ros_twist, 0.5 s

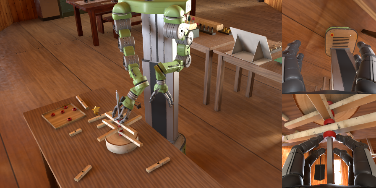R 666 77 186, 48 -42 -77, 66 75 0, 26, tips 18 -19 147, 18 22 147, -18 17 146, -18 -18 146. L 252 173 90, 0 0 -100, 0 -100 0, 126, tips 18 74 147, 18 -74 147, -18 -74 147, -18 74 147. Base. Camera 1846 910 1131, -76 -43 -48, -46 89 -6

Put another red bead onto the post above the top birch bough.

right_twist: {linear: {x: 0.001, y: 0.001, z: -0.002}, angular: {x: 0.00, y: 0.00, z: 0.00}}
right_gripper: {position: 0.028}
right_thumb: {thumb_x: 0.000, thumb_y: -0.006, thumb_z: 0.001}
right_index: {index_x: 0.000, index_y: 0.011, index_z: 0.003}
right_middle: {middle_x: 0.000, middle_y: 0.002, middle_z: -0.001}
right_ring: {ring_x: 0.000, ring_y: -0.002, ring_z: 0.000}
left_twist: {linear: {x: 0.000, y: 0.000, z: 0.000}, angular: {x: 0.00, y: 0.00, z: 0.00}}
left_gripper: {position: 0.126}
left_thumb: {thumb_x: 0.000, thumb_y: 0.000, thumb_z: 0.000}
left_index: {index_x: 0.000, index_y: 0.000, index_z: 0.000}
left_middle: {middle_x: 0.000, middle_y: 0.000, middle_z: 0.000}
left_ring: {ring_x: 0.000, ring_y: 0.000, ring_z: 0.000}
cmd_vel: {linear: {x: 0.000, y: 0.000}, angular: {z: 0.000}}
